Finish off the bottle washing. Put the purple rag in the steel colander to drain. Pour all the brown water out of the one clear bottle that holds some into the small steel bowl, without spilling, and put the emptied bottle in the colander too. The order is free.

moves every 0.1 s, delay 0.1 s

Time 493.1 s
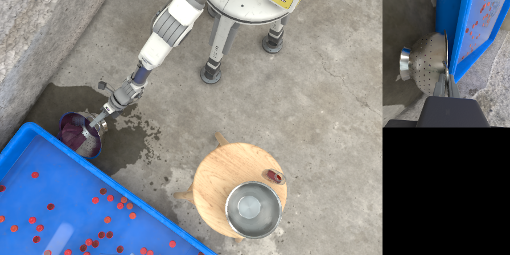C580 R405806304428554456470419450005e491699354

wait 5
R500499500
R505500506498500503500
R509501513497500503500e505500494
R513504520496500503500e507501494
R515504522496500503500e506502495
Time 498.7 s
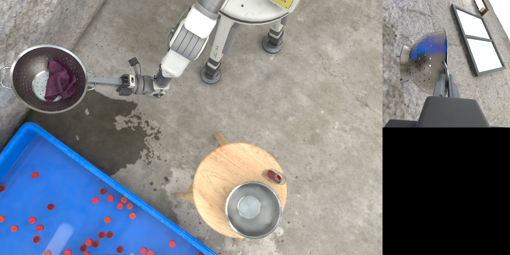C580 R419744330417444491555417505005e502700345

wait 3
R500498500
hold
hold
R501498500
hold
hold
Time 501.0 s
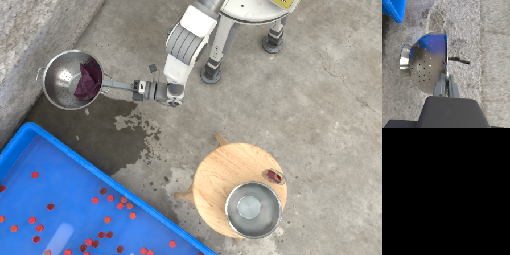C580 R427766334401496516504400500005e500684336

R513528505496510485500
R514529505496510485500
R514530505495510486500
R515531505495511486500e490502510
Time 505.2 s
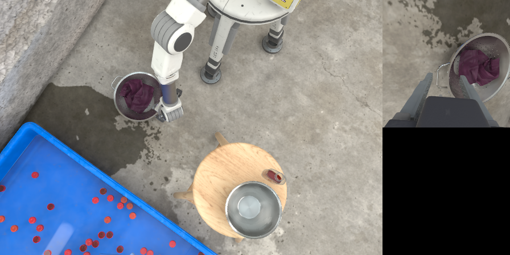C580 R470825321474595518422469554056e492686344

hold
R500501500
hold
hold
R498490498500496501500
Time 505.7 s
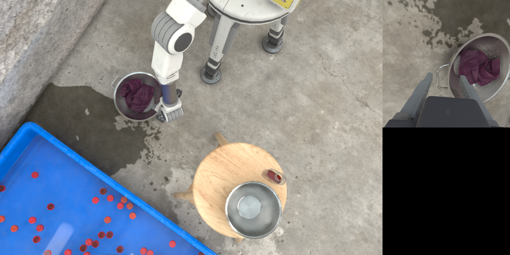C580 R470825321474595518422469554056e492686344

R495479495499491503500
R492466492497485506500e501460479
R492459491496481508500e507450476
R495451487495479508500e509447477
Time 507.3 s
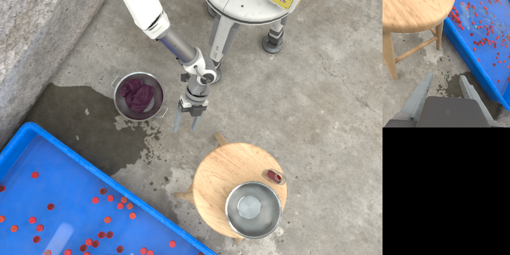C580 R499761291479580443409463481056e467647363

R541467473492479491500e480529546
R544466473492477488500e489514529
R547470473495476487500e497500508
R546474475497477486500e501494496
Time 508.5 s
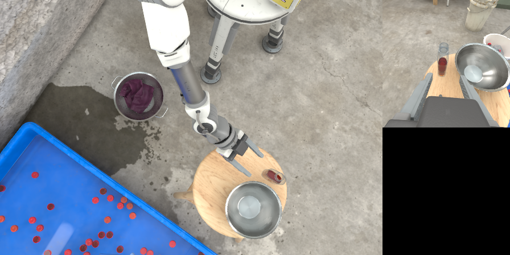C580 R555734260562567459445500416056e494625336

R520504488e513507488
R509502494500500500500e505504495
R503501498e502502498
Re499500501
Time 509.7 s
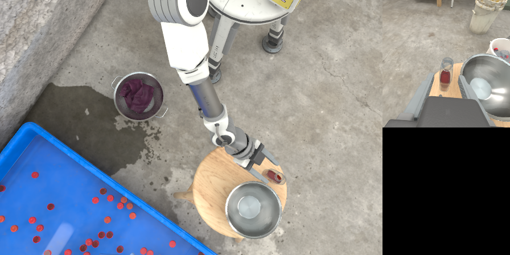C580 R564737257563567461447500415044e499629331

R511511493
R513513492
R512514492
R512513492
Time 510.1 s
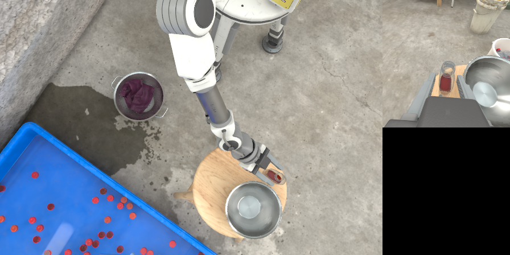C580 R569742254563567461447500415044e502635328

R509510494500500500497
R508508496
R504504497500500500494e500507499
Re500504499
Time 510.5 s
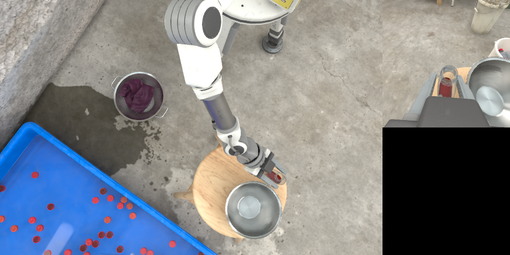C580 R572746252563567461447500415035e505638326

R500500500500500500494
hold
R500500500500500500494
hold
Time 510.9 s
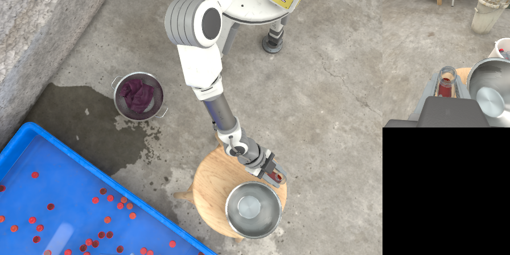C580 R572746252563567461447500415031e505638326

hold
hold
R500494500
R500484500
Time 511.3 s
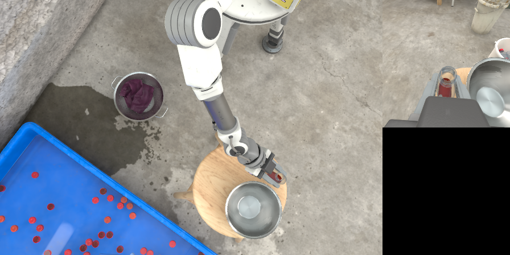C580 R572745252563567461447500415031e505638326

R501471500500501500500
R501461499501502499500
R500461495503507496500e501470508
R499467490506513493500e499479507
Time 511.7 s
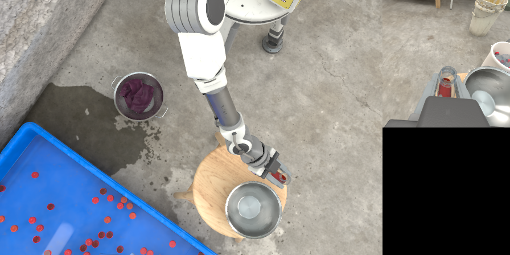C580 R572731251563566459443503418031e506626328

R498477486508517490500e497490505
R498486485509518489500e496500502
R498492484508518489500e493506502
R498495484508518489500e491512501
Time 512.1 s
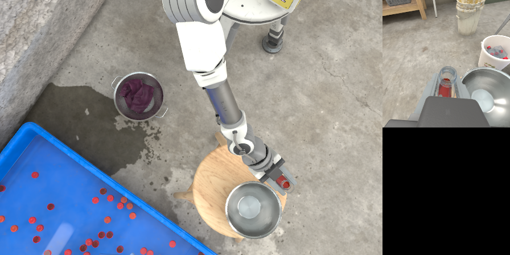C580 R572724245561563451426522436031e504624330

R498498484508518488500e489515502
R497499484507518488500e487519502
R497499484507517488500e484525503
R497501484507517488500e479534506
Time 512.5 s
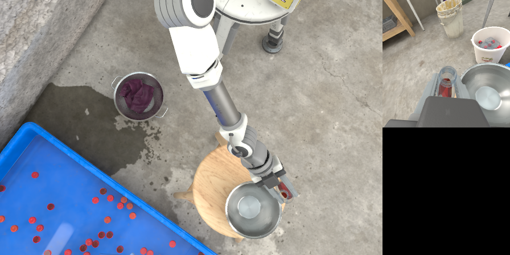C580 R571723238557559443418541460031e499631331

R497502484507517487500e474546511
R498502484507517487500e472561514
R497502484506517486500e479567515
R496502484506517486500e488563514
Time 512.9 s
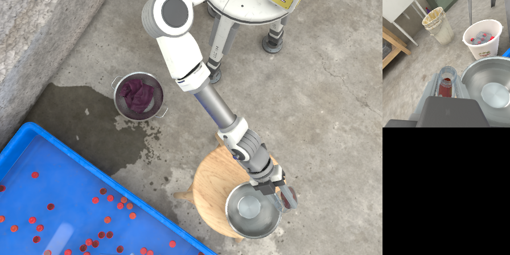C580 R570724232553555435421559485031e490654335

R496502484505516487500
R497503486504514488500
R498503489503511490500
R498502492503508493500
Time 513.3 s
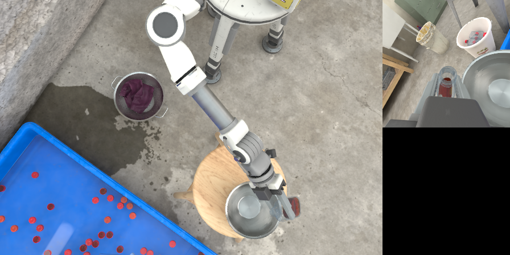C580 R568725226548551428431572505031e490673339

R499501496501505496500
R500500499500502498500
hold
hold
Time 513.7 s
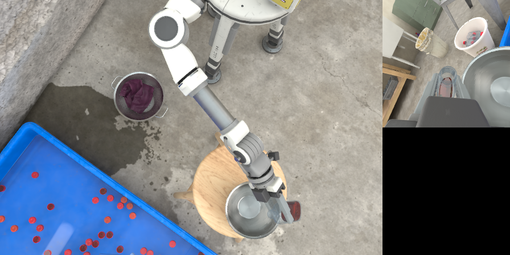C580 R568726225547549427435575509031e490676340

hold
hold
R500501500
R501505499501501496500e502499498
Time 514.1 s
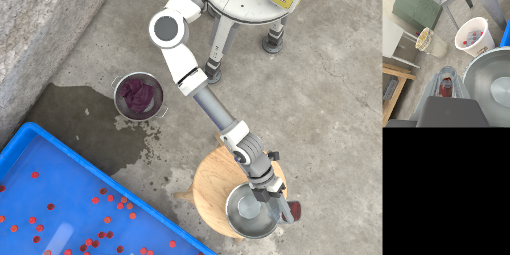C580 R568726225547550427434575509031e490676340

R502509498502502492500e503501498
R503512496502503488500e504508500
R504514497502504484500e505513501
R504511498503504482500e505510500
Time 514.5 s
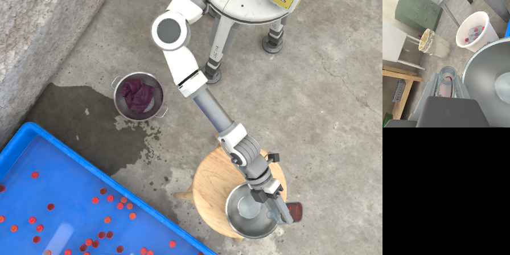C580 R569730224552544426448584514031e492679340

R505506499504504482500e504502498
R505502499504503482500
R504499499503502482500e505481487
R502497499503502483500e505478488
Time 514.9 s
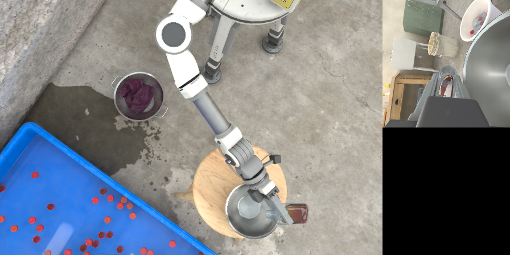C580 R571732223559533426473594520031e494676337

R501495499503501485500
R502494500503501487500
R502494500502500488500
R501493500502500489500
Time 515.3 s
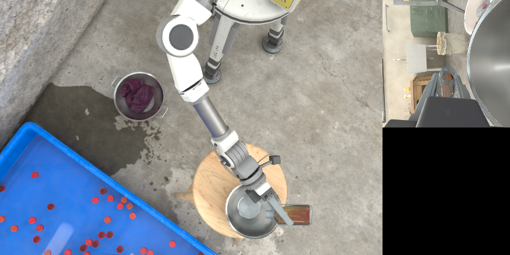C580 R572730223563524426492597524031e496670334

R500493500502500489500
R501493501502500490500
R501493501502500490500
R501492500502500490500
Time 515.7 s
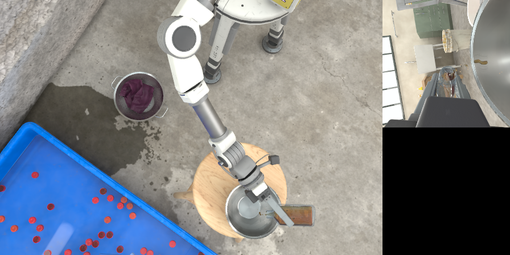C580 R572727223566516427506596527031e496669333

R500493500502499489500
R500493501502499489500
R499493501502499489500
R500493501502499490500
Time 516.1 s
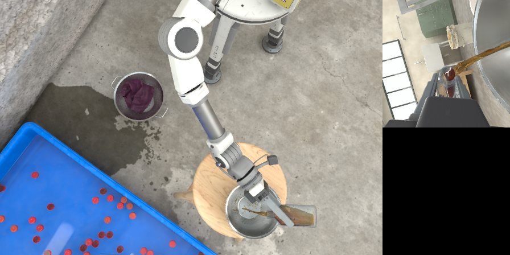C580 R572724223569508428521593530031e498670332

R499493501502498490500
R499492501503498489500
R499492501503498488500
R499492501503498487500e503507500
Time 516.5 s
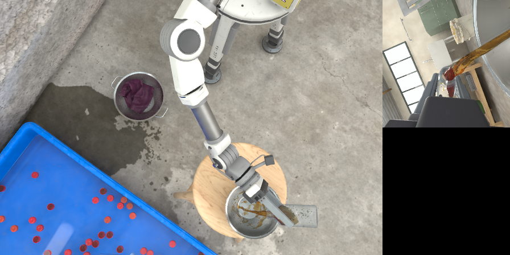C580 R572721224571500430534587535031e499670332

R498492501503497487500e503509500
R497491501503496486500
R497491502503496485500
R497493502503496485500
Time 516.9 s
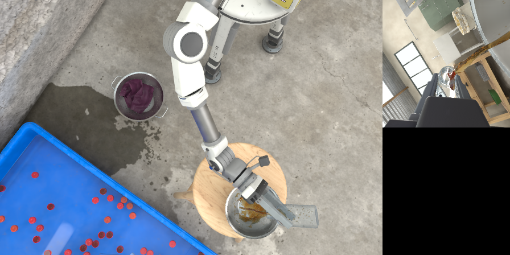C580 R571717224574488433549577541031e501673331

R496494502503496486500
R497496501502496489500
R498497501502497492500
hold
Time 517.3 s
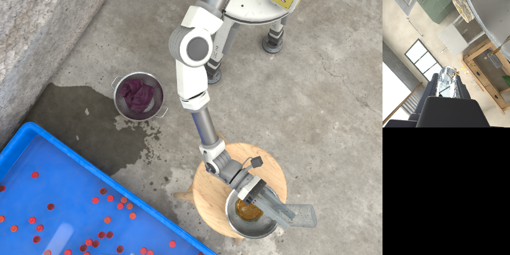C580 R570715225575478437559566547031e504677331

hold
hold
hold
hold
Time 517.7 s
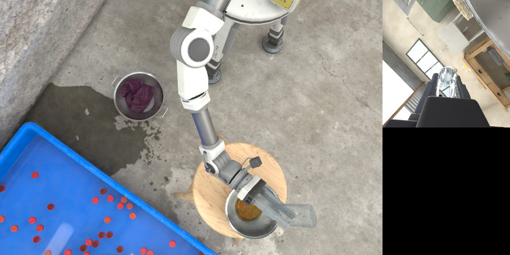C580 R570715225574478437559565547031e504677331

hold
hold
hold
hold
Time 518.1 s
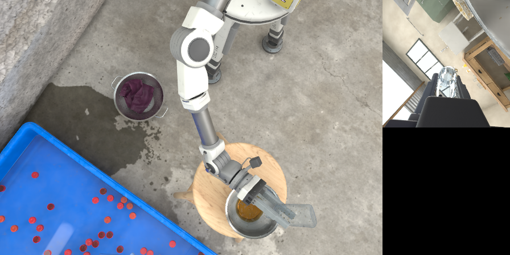C580 R570715225574478437559565547031e504677331

hold
hold
hold
hold
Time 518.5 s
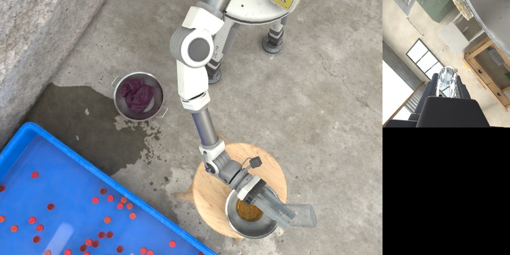C580 R570715225574478437559566547031e504677331

hold
hold
hold
hold
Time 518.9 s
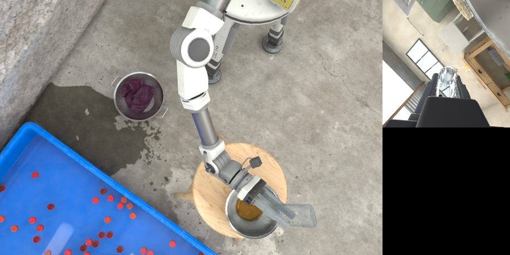C580 R570715225574478437559566547031e504677331

hold
hold
hold
hold
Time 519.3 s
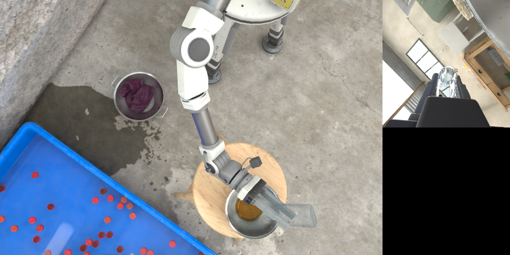C580 R570715225574478437559566547031e504677331

hold
hold
hold
hold
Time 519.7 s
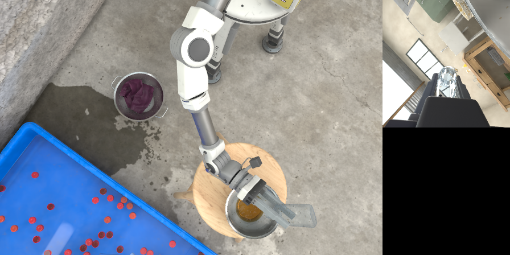C580 R570715225574478437559566547031e504677331

hold
hold
hold
hold
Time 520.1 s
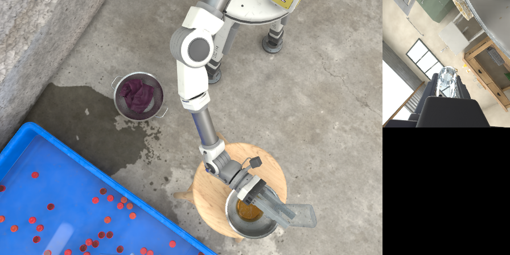C580 R570715225574478437559566547031e504677331

hold
hold
hold
hold
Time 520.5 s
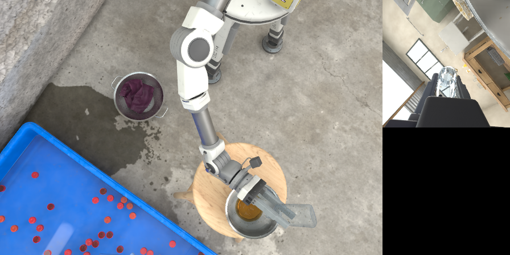C580 R570715225574478437559566547031e504677331

hold
hold
hold
hold
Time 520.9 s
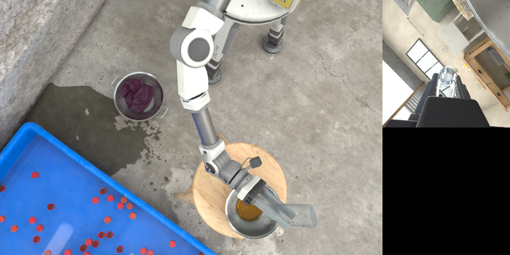C580 R570715225574478437559566547031e504677331

hold
hold
hold
hold
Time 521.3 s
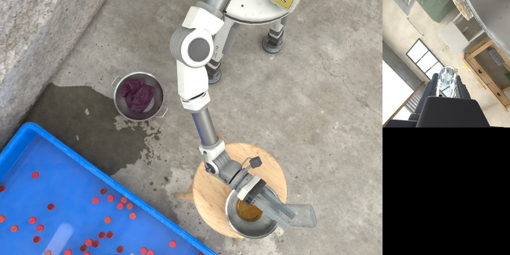C580 R570715225574478437559566547031e504677331

hold
hold
hold
hold
